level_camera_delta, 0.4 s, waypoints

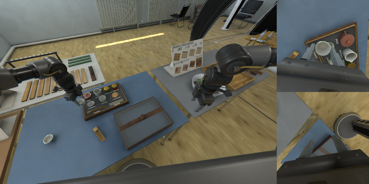R 319 471 310, 0 100 0, -11 0 -99, 64. L -406 569 404, 0 100 0, 13 0 99, 52. Base. Camera 693, 0 76 65, 100 0 0

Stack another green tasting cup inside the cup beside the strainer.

R500500500500500500500 L531531534501500500496 B500500500
